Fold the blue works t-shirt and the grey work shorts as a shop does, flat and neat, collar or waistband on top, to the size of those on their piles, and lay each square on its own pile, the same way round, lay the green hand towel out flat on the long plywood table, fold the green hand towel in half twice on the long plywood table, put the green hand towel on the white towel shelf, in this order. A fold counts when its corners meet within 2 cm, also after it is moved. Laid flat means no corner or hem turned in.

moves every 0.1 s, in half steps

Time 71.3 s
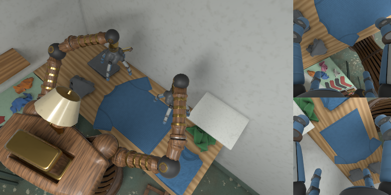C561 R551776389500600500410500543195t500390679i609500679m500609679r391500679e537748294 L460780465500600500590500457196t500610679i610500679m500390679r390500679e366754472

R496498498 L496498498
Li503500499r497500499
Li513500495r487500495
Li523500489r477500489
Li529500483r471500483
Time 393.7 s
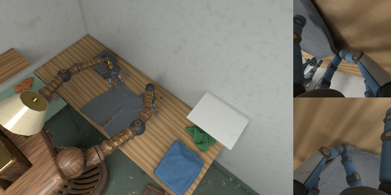C561 R524922470500600500423500436000t500491681i629500671m501507682r385500677e499824371 L454923528547579460440562551000t500503678i616500677m499485676r384500677e349839484

R501498498
hold
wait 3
Rt500531477i501500499m499453464r497500499
Rt500510489i505500496m499478483r486500493
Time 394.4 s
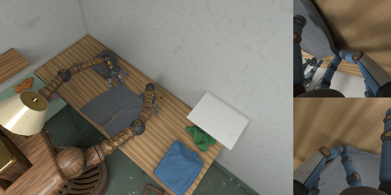C561 R524922470500600500423500436000t500491681i629500671m501507682r384500677e499824371 L454923528547579460440562551000t500503678i616500677m499485676r384500677e349839484

Rt500487497i514500489m499511496r478500487
Rt500478499m499524497
Rt500477501m499530498r484500489
Rt500488501i507500495m500520500r490500492
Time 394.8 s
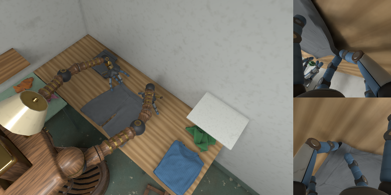C561 R524922470500600500423500436036t500471678i638500664m500526679r362500664e499824371 L454923528547579460440562551000t500503678i616500677m499485676r384500677e349839484

Rt500497500i505500496m500507500r492500494
Rt500501500i505500496m500499500
Ri505500496
Rm500499500
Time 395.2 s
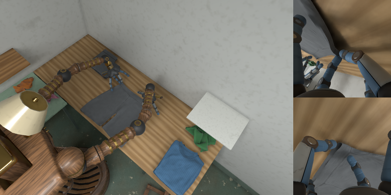C561 R524922470500600500423500436045t500468679i644500659m500532678r354500657e499824371 L454923528547579460440562551000t500503678i616500677m499485676r384500677e349839485

hold
hold
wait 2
R500494500
R503488503
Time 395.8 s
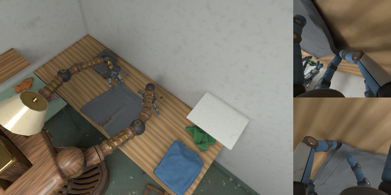C561 R525921470500600500423500436045t500468679i646500658m500532678r354500657e499824371 L454923528547579460440562551000t500503678i616500677m499485676r384500677e349839485

R505476504
R505458502
R496440494501496498500
R478426480502490496500 L498496495
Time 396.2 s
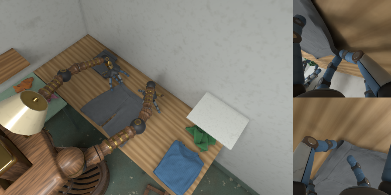C561 R525913471501600501424501435045t500468679i646500658m500532678r354500657e500819370 L454923528547579460440562551000t500503678i616500677m499485676r384500677e349839484

R464422467504486495500
R452430459508480492500
R445444461508476491500
R451460468508478492500
